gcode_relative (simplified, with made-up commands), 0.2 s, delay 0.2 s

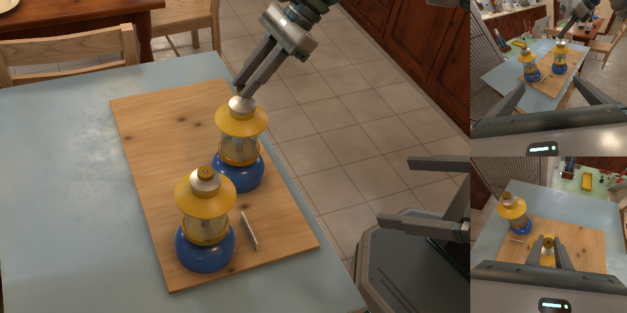R 684 -303 284, 62 -7 -78, -11 -99 0, 27. L 612 69 302, 35 -79 -51, -90 -44 7, 128. Camera 1146 358 929, -39 -57 -73, -85 52 5

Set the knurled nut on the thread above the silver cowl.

T1 G91 G1 X-0.1 Y0.1 Z-0.8 A0.0 B0.0 C0.0 S19.3
